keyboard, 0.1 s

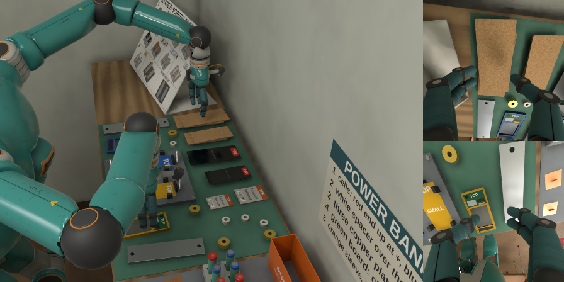R -134 786 818, 0 100 0, 9 0 -100, 46, tips 0 -32 146, 12 31 147, -12 31 147. L -28 809 1337, 0 100 -1, 29 0 -96, 58, tips 0 38 145, 12 -37 146, -12 -37 146. Base. Camera 1690, 1 58 82, 100 -1 0

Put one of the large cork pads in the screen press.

L> d4 f7 w1 q1
